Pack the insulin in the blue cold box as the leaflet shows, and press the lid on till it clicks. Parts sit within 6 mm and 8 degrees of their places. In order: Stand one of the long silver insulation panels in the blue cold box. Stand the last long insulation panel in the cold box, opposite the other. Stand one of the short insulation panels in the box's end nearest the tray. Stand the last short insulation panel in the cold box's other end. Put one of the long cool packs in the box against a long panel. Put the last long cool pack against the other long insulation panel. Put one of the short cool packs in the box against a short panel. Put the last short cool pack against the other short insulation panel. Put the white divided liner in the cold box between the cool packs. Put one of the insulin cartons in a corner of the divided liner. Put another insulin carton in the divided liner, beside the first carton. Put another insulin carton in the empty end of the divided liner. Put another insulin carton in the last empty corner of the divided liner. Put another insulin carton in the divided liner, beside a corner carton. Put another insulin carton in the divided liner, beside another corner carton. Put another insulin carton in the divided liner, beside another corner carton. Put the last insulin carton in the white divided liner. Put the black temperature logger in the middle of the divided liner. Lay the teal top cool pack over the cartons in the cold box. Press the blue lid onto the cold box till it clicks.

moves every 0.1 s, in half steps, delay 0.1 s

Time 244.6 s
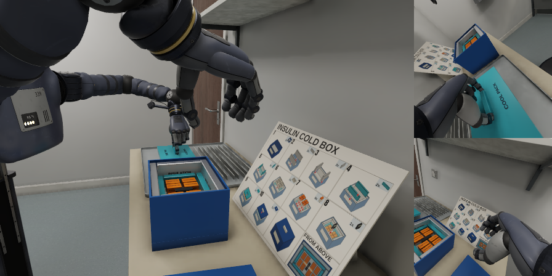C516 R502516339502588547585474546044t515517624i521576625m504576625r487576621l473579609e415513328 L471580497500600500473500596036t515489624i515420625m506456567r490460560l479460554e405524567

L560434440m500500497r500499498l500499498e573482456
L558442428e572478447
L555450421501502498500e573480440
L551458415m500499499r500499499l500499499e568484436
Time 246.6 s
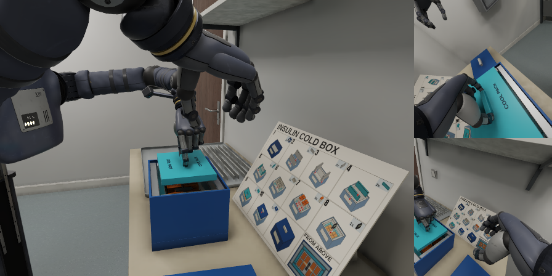C516 R503516339502588547585474546044t515517624i521576625m504576625r487576621l473579609e415513328 L486561413500600500477500597036t516489624i515419626m506455563r489458556l478458551e449512509

L498496499
hold
hold
hold
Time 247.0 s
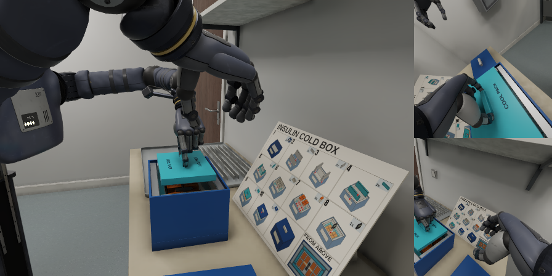C516 R503516339502588547585474546044t515517624i521576625m504576625r487576621l473579609e415513328 L485561413500600500477500597036t516489624i515419626m506455563r489458556l478458551e449512509

Lt500479497
hold
hold
hold
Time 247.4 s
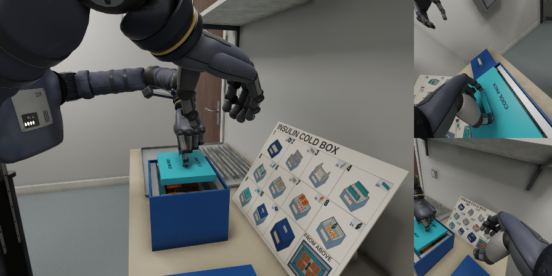C516 R503516339502588547585474546044t515517624i521576625m504576625r487576621l473579609e415513328 L486561413500600500477500597036t515489624i515419626m506455563r489458556l478458551e449512509

L500510500499502502500
L501524498
L499528497499502502500
L498526499
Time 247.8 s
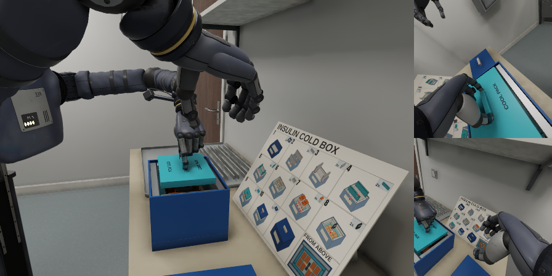C516 R503516339502588547585474546044t515517624i521576625m504576625r487576621l473579609e415513328 L486564413499600500478500597036t515489624i515419626m506455563r489458556l478458551e449514509

L500530500
L499536502
L497532501e500510500
L498522499
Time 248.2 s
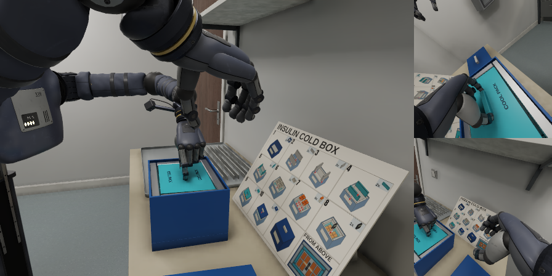C516 R503516339502588547585474546044t515517624i521576625m504576625r487576621l473579609e415513328 L486572413499600500478500598036t515489624i515419626m506455563r489458556l478458551e450519509

L498508499
hold
hold
L500498500
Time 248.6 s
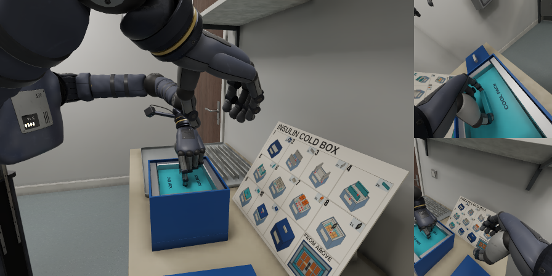C516 R503516339502588547585474546044t515517624i521576625m504576625r487576621l473579609e416513328 L485575413499600499478500598036t515489624i515419625m506455563r489458556l478458551e450520509

L500500500t501484498i502516498
Lt500494500i500505500
Lt500501500i500499500
Lt500502500i500498500
Lt500503500i500497500
Lt500504500i500496500
Lt500507500i500493500m500501505r500500503l501502503
Lt500505500m500500506r500501504l500501503
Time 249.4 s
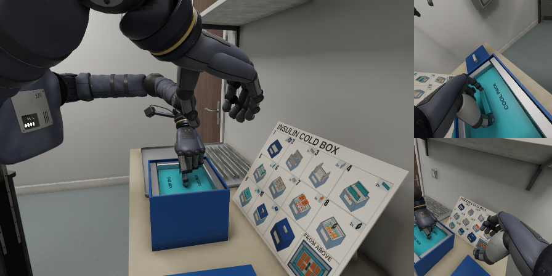C516 R502516339502588547585474546044t515517624i521576625m504576625r487576621l473579609e416514328 L485575413499600499478500598043t514493624i515415626m506455563r489458556l478458551e450520509

Lm500500507r501502507l500501504
Lm500500506r500500504
Lm500501505r500500504l501502504
Lr500500502
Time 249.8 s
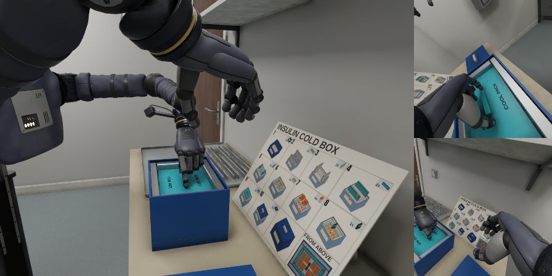C516 R502516339502588547585474546044t515517624i521576625m504576625r487576621l473579609e416514328 L485575413499600499478500598049t514497624i515410626m506456572r490459563l478460556e450520509

R500496500t500504500i500497500m500496500r500496500l500496500 L499496502t501499500r500500502l501501503
R501486498498502499500t500505500i500496500r500495500l500495500 L500478504r500500502
R501480496494506500500m500496500l500495500 L497456512r500501501
R503504493487510501500t501500500i500501500m500501500 L495436530r500501501
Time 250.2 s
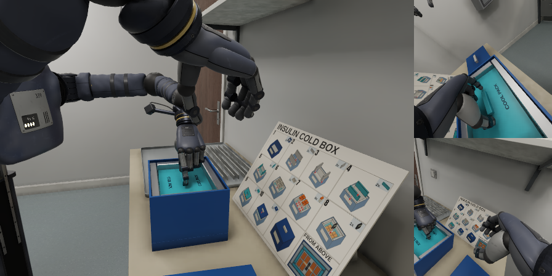C516 R503515339503589546586474545037t515521624i521573625m504573625r488572621l472575609e416513328 L486572413499600499478500598048t515497624i515410626m506457574r490459565l479461559e450519509

R504540489480516503500t501509499i500496500m500498500r500499500 L492424548
R508572486475520503500t500502500i500498500 L490426563e481464555
R508594484473520504500t500510498i500495500m500497500 L489434573e475468563
R508604484474518505500t502522493i499488497m500493498 L487442583e468474571
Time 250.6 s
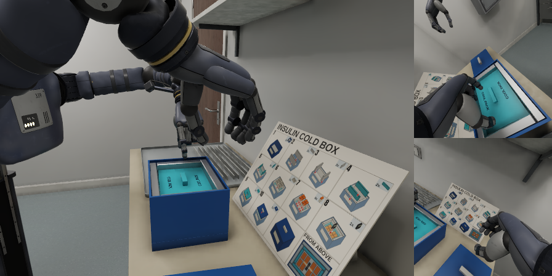C516 R504526335505595530591483537030t515526624i521570625m504571625r488571621l472573609e412518324 L484556425499600499478501598048t515497624i515410626m506457574r490460566l479461559e447512518

R508604486477518504500t500497501i500501501m500500501 L485448587
R507604488479518505500i500504501m500501501 L486452591
R507604488481516505500 L485454593
R506604490484512507500e489532496 L485460593
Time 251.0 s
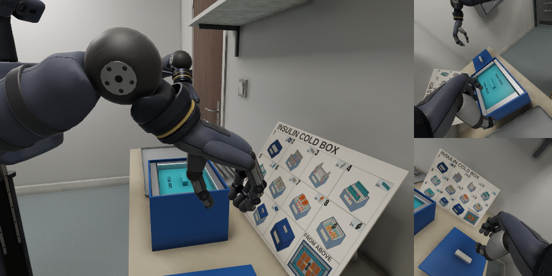C516 R506549332504599513596493527028t515527624i521569625m504570625r488571621l472573609e407528319 L480544444499600499478501598048t515497624i515410626m506457574r490460566l479461559e439508534

R506604491487510506500e490532498 L485464593
R503606493488508504500e494534500 L484466595
R502606494490508503500 L484468595501500498500
R501596496 L485476597
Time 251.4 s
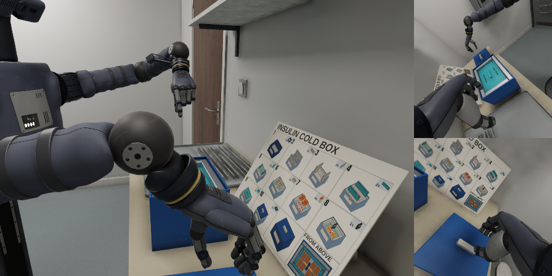C516 R507573329501600502598499520032t515524625i521570625m504570625r488571621l472573609e405536319 L477536465500600499478501598048t515497624i515410626m506457574r490460566l479461559e429508548

R501586498497502501500 L486486596502500501500
R501560498497502501500 L488504579e455508538
R500534500 L490520558
R500514500 L494524532
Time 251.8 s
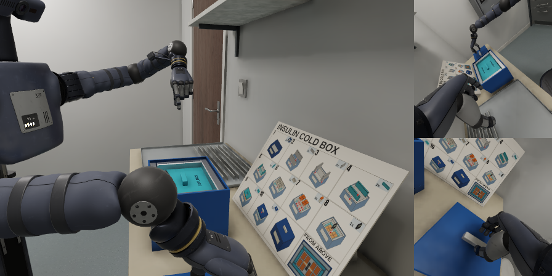C516 R507589329500600500598500518032t515524625i521570625m504570625r488571621l472573609e405543320 L474535484500600499478501598048t515497624i515410626m506457574r490460566l479461559e417511559

L497522512
L501512503
L500504500
hold
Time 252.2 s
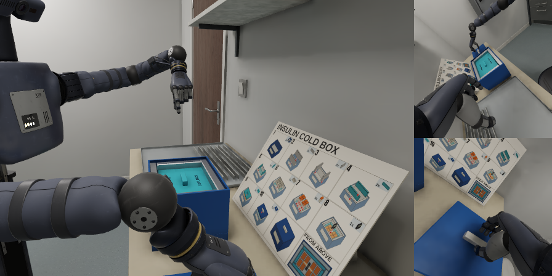C516 R507590329500600500598500518032t515524625i521570625m504570625r488571621l472573609e405544320 L474539487500600500478500598048t515497624i515410626m506457574r490460566l479461559e414513561

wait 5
L500500500
hold
L503500499
hold
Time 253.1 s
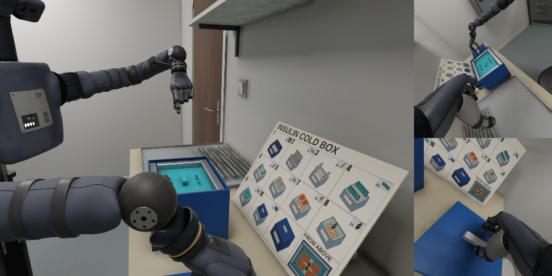C516 R507590329500600500598500518032t515524625i521570625m504570625r488571621l472573609e405544320 L474539487500600500478500598048t515497624i515410626m506457574r490460566l479461559e414513561

L500500500
hold
R501508503
R503524503
R504536501t500506500i500495500m500495500r500496500l500495500
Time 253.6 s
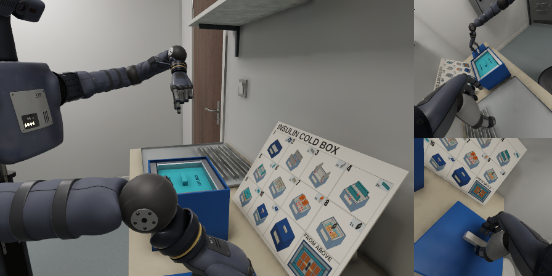C516 R507591329500600500598500518032t515524625i521570625m504570625r488571621l472573609e405544321 L474539487500600500478500598048t515497624i515410626m506457574r490460566l479461559e414513561

R501538498
R498526499i500495500m500495500r500496500l500495500
R500510500t500505499m500499500r500497500
Rt500501500m500499500
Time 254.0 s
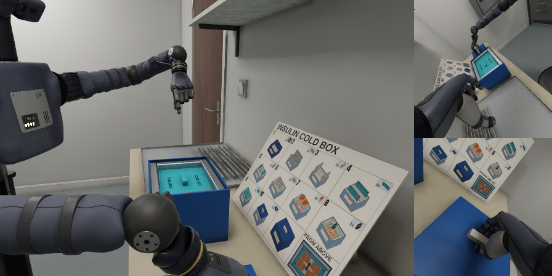C516 R508598329500600500598500518021t515529625i521565625m504565626r488567621l472568609e405547322 L474539487500600500478500598048t515497624i515410626m506457574r490460566l479461559e414513561

hold
Rt500499500i500495500m500494500r500496500l500495500
Rr500496500
Ri500495500m500494500r500496500l500495500
Ri500494500m500500499r500496500l500495500
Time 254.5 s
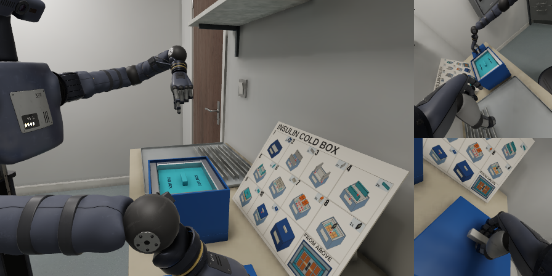C516 R508598329500600500598500518017t515529625i521561626m504561626r488563621l472564609e405547322 L474539487500600500478500598048t515497624i515410626m506457574r490460566l479461559e414513561

Ri500494500r500496500l500495500
Rt500503499i500499499m500498499r500493500l500494500
Rt500509498i500498498m500496499r500494500
Rt501513497i500496498m500495499r500499500
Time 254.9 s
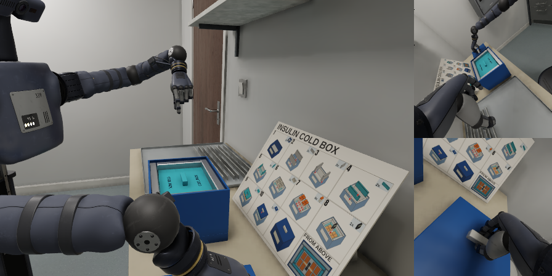C516 R508598329500600500598500518016t515528625i521558626m504560625r487558622l472558609e405547322 L474539487500600500478500598048t515497624i515410626m506457574r490460566l479461559e414513561

R497488501t501514496r500498499
R497466501
R500436506t500512497i499494498l501499500
R496408516m500496498
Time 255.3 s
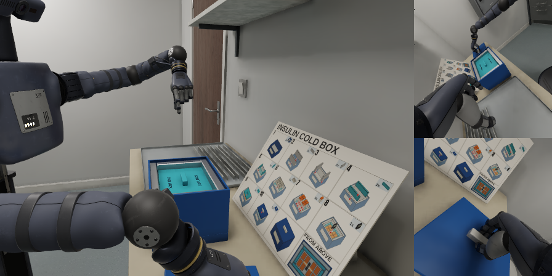C516 R507595329500600500598500518013t516530624i521559626m504558625r487557622l472555609e405546322 L474539487500600500478500598048t515497624i515410626m506457574r490460566l479461559e414513561

R491396529498498499500e500456485
R488400541t499511497
R486410552
R483418564502498501500
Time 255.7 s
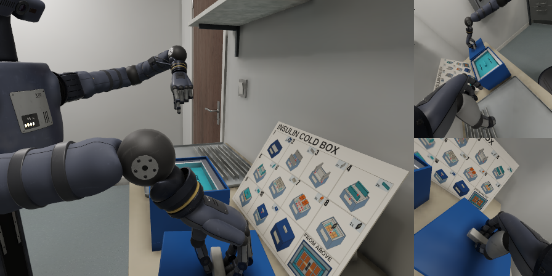C516 R506575335500600499598500518013t516530624i521559626m503558625r487557622l473555609e405538319 L474539487500600500478500598048t515497624i515410626m506457574r490460566l479461559e414513561

R482426574
R479436582500498500500
R478446590500496500500
R476454594e520480514
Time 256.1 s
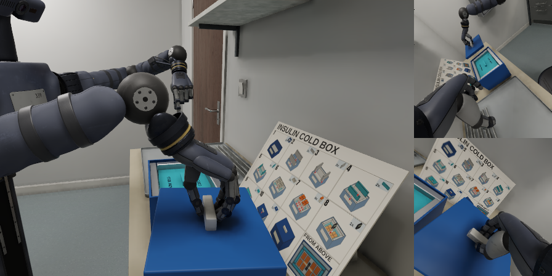C516 R502559351500600500598500520013t516530624i521559626m503558625r487557622l473555609e406533319 L474539487500600500478500598048t515497624i515410626m506457574r490460566l479461559e414513561

R475462596e521482517
R474470599500496500500e527486524
R474476599t498511497m501497499r501498499e528486526
R474478599
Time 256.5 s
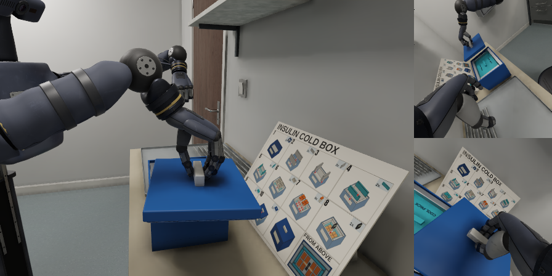C516 R496551372501600500598499522013t516530624i521559626m503558625r487557622l473555609e411530323 L474539487500600500478500598048t515497624i515410626m506457574r490460566l479461559e414513561

R473482601501498503500
R473488603501496503500
R474498599500496500500
R474510595
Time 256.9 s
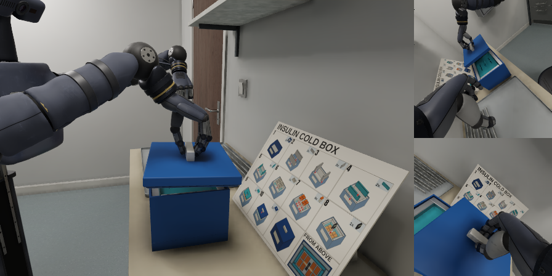C516 R491547395500600500597500524014t516530624i521559626m504558625r488557622l473555609e419528331 L474539487500600500478500598048t515497624i515410626m506457574r490460566l479461559e414513561

R478526579500498500500
R484542558
R491542535500498500500
R494534515
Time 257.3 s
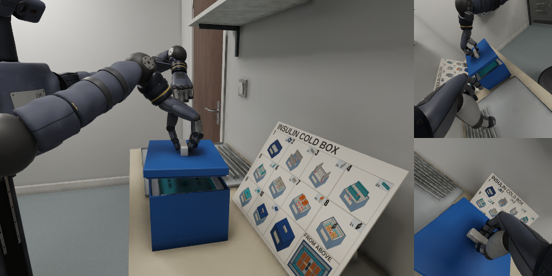C516 R486553412500600500597500525014t516530624i521559626m504558625r488557622l473555609e424530340 L474539487500600500478500598048t515497624i515410626m506457574r490460566l479461559e414513561

R497518503
R498506499
hold
hold
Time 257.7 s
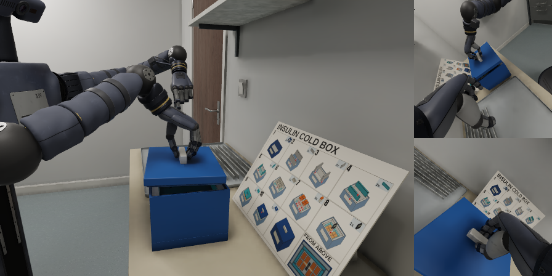C516 R485558414500600500597500526014t516530624i521559626m504558625r488557622l473555609e424533340 L474539487500600500478500598048t515497624i515410626m506457574r490460566l479461559e414513561

R500498500t497511497m500496499
hold
hold
R500510500503492497500e492506488
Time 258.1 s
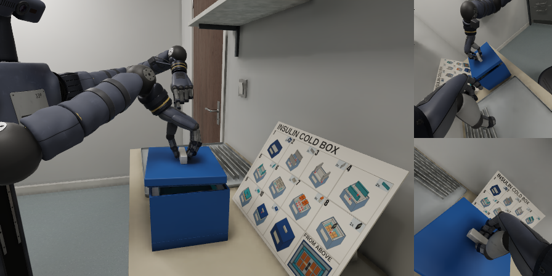C516 R485558414500600500597500526014t515530624i521559626m504558625r488557622l473555609e424533340 L474539487500600500478500598048t515497624i515410626m506457574r490460566l479461559e414513561

R503522499504486495500e486516482
R501522496e490514487
R501516498e497506497
hold
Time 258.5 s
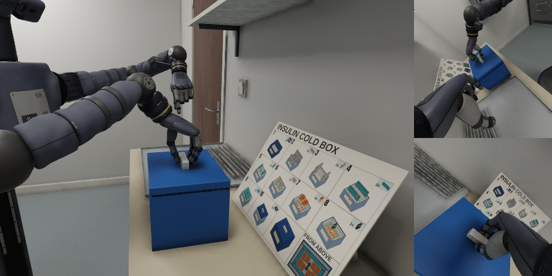C516 R486562414502600501595498532014t515530624i521559625m504558625r488557622l473555609e422536338 L474539487500600500478500598048t515497624i515410626m506457574r490460566l479461559e414513561

hold
hold
hold
R498500499
R500506500
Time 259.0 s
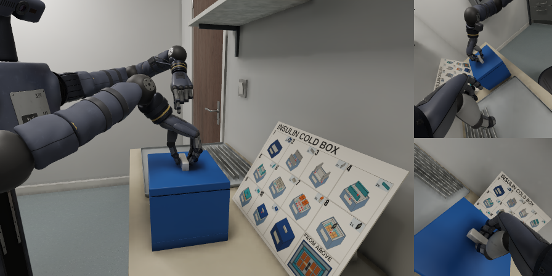C516 R486563414502600501595498531014t515530624i521559625m504558625r488557622l473555609e422536338 L474539487500600500478500598048t515497624i515410626m506457574r490460566l479461559e414513561

R500512500
R500516500
R500522500
R500526500
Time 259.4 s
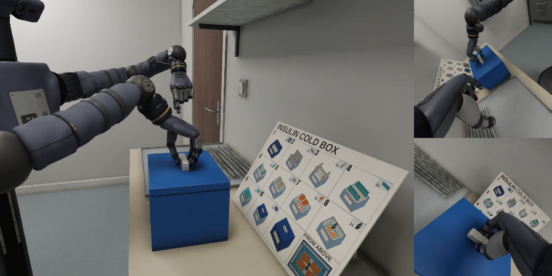C516 R486563414503600502595497531013t515530624i520558625m504557625r488556621l473555609e422536338 L473539487500600500478500598048t515497624i515410626m506457574r490460566l479461559e414513561

R500532500
R500536500t501512497m500498499r500499500
R501542498
R501546498
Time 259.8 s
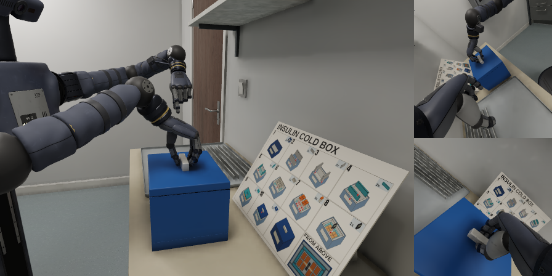C516 R486564414504600502595496531013t515530624i520558625m504558625r488556622l473555610e422537338 L473539487500600500478500598048t515497624i515410626m506457574r490460566l479461559e414513561

R501548498
R503548499
hold
hold
R506510500499500502500t501506499i500497499m500498500r500499500
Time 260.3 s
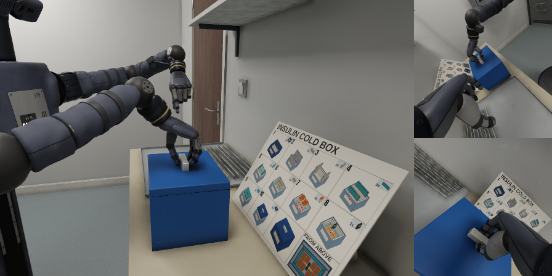C516 R486564414503600502595496532013t515530624i520559625m504558625r488557622l473556610e422537338 L473539487500600500478500598048t515497624i515410626m506457574r490460566l479461559e414513561

R503514499t500499500i500499500m500499500r500499500
R502514501t499499500i500502500m500502500r500502500l500502500
R498506499t500499500i500504500m500504500r500504500l500504500
R500486500t500497500i500505500m500505500r500505500l500505500
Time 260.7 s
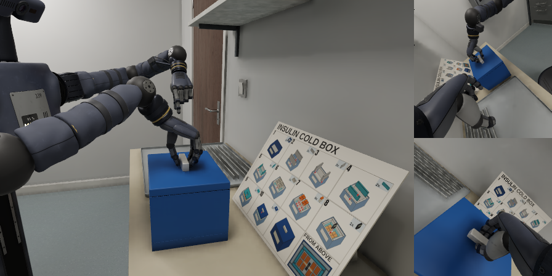C516 R486564414503600502595497532016t515528624i520560625m504559625r488557622l473556610e422537338 L473539487500600500478500598048t515497624i515410626m506457574r490460566l479461559e414513561

R503458499t500492500i500510500m500511500r500512500l499510500
R502424501t500489500i500512500m500513500l500514500
R500404500t500492500r500510500
R499404502t500498500r500507500l501510500
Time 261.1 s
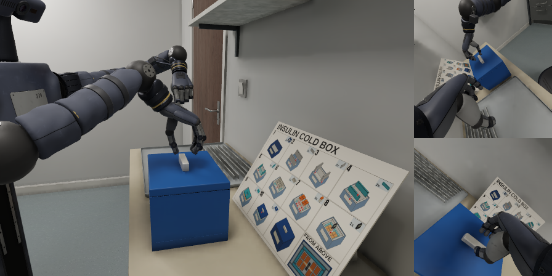C516 R486552414503600502595497532036t515520624i520571625m504571625r488569622l472569610e423532339 L474539487500600500478500598048t515497624i515410626m506457574r490460566l479461559e414513561

R500416500m500502500r500505500l500506500e509448510
R500442500
R501466498
R500486500
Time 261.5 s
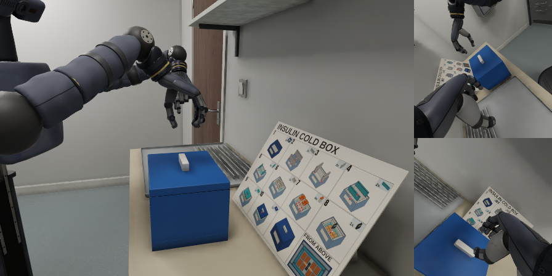C516 R486536414503600502595497532040t515519624i520574625m504574625r488575622l473576610e426522341 L474539487500600500478500598048t515497624i515410626m506457574r490460566l479461559e414513561

hold
R500500500
hold
hold
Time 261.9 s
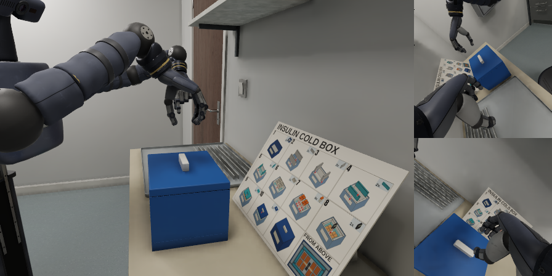C516 R486535414503600502595497532040t515519624i520574625m504574625r488575622l473576610e426521342 L474539487500600500478500598048t515497624i515410626m506457574r490460566l479461559e414513561

hold
hold
hold
hold
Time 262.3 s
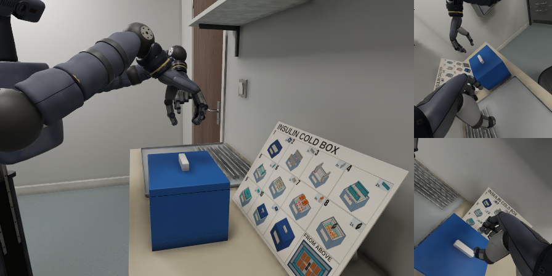C516 R486535414503600502595497532040t515519624i520574625m504574625r488575622l473576610e426521342 L474539487500600500478500598048t515497624i515410626m506457574r490460566l479461559e414513561

done
